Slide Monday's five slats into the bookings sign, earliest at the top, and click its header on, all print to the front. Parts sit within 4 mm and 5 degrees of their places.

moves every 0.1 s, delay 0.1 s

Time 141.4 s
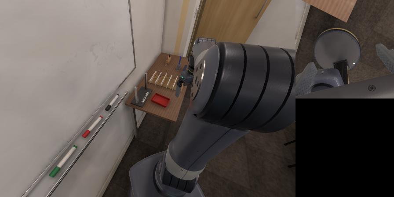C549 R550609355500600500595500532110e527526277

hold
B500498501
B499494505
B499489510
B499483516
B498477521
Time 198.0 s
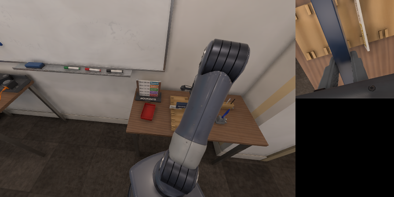C549 R571661375501600503512497599023e547542319

R458482529
R457482529501500500500
R456483529502500500500
R456482529
R457483528501499500500
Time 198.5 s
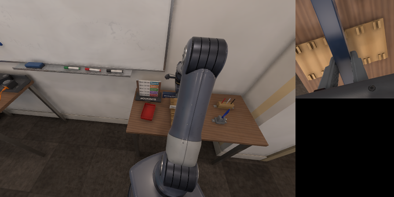C549 R547652391502600505512495599023e535541321

R457482529
R457482529502500500500
R457483528
R458482528
R458482528501500500500
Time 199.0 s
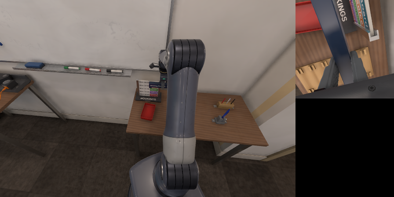C549 R524642407502600507511493599023e525544327

R458484528502500500500
R458486528
R465492523
R477500515501500500500
R489504507
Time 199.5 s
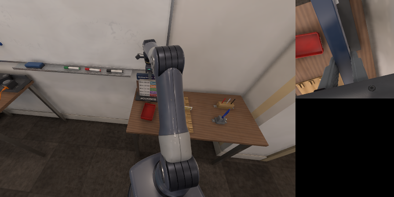C549 R503636421503600508511492599023e515553335

R496502502
R500500500
hold
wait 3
R502499498
hold
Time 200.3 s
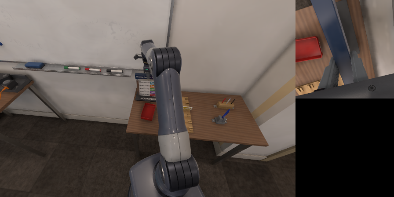C549 R501637423503600509511491599023e514555337

hold
hold
R500504499
R500508499
R500508499
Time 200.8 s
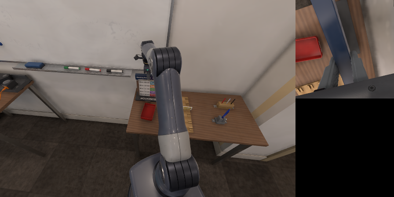C549 R501639422503600509511491599023e514555337

R501506499
R502503499
R503500499
R503500498500500502500
R502501499
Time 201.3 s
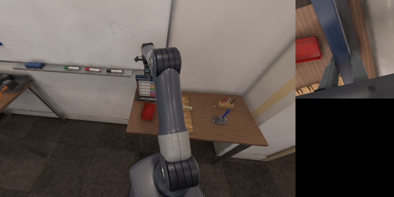C549 R502641422502600509511491599023e514556338

R502500501500499501500
R502500502
R501501502498500501500
R501501501496500500500
R501502500495500500500
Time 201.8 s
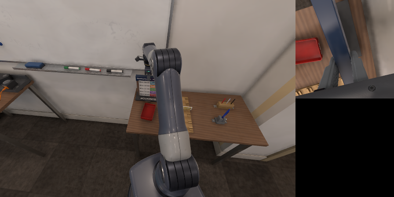C549 R502642423499600506511494599023e515557339

R501503499495500500500
R501502499
hold
R501500498500500500500
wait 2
R501504499
R501507499
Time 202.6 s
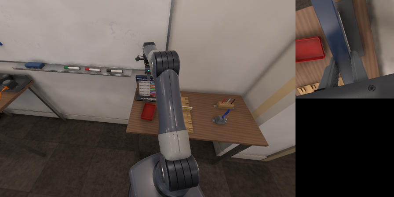C549 R502643423499600501511499599023e515561342

R501511499
R501513499
R501513499
R501512498
R501507498
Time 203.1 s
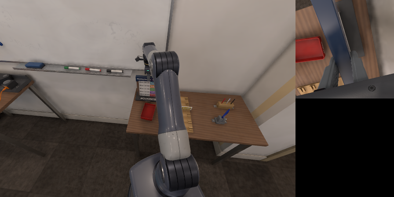C549 R502643424500600501511499599023e514561343

R501501498
R501499498
R501497498
hold
hold
R501497499500500500521
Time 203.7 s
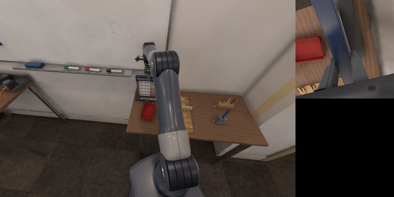C549 R502643423500600501511500599023e514561342

hold
hold
R500500499
hold
hold
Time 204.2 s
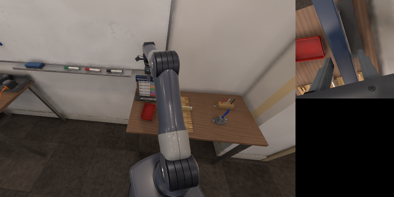C549 R502643423500600500511500599044e514561342

R500492499
R500480499
R501469497
R502464492
R504466479
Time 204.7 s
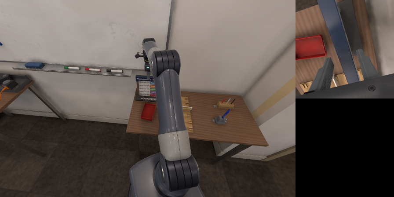C549 R502635423500600500511500599044e515559341

R506473463
R507481457
R506488463
R504493476
R502497490
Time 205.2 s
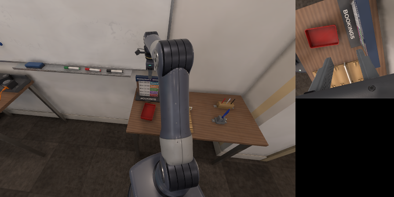C549 R504622405500600501511499599044e517542323

R501499498
hold
hold
hold
hold
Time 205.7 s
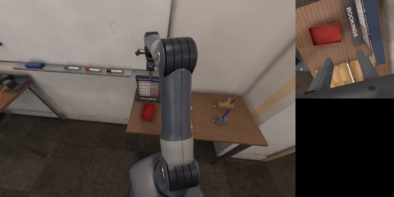C549 R505622404500600501511500599044e517542322

hold
hold
hold
hold
hold
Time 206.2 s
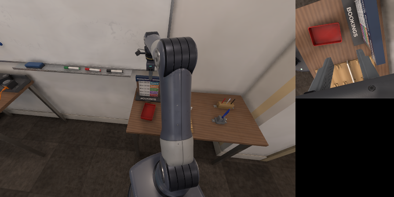C549 R505622404500600500511500599044e517542322

done
